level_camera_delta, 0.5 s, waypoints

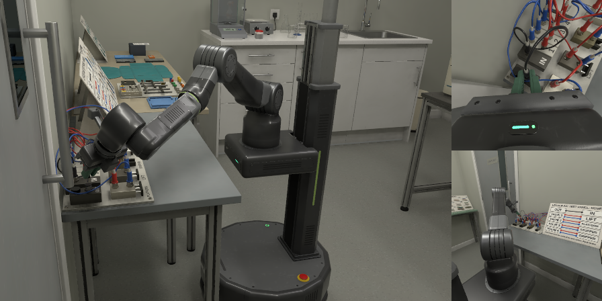R -336 497 1045, -51 76 41, 62 0 78, 11. Base. Camera 590, 1 38 93, 100 -4 0

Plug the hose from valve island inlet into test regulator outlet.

R499508500500500500489 B500500500
